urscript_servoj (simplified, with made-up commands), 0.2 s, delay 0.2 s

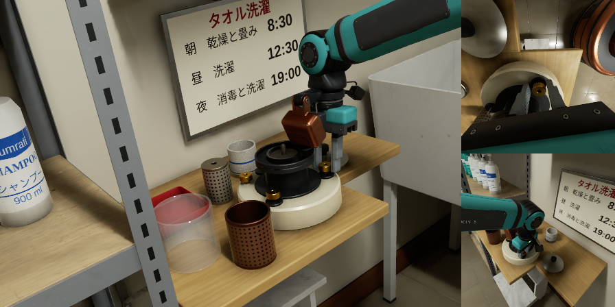R joints 4 3 108 8 71 -103, 660 -6 75, -2 14 -99, -99 -12 0, 33. Camera 59 667 518, 74 -54 -40, -64 -75 -16
servoj([0.0617, 0.0454, 1.8892, 0.1482, 1.2310, -1.8047])
rq_move(177)

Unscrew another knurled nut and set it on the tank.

servoj([0.0469, -0.0027, 1.9446, 0.1177, 1.1059, -0.9074])
rq_move(166)
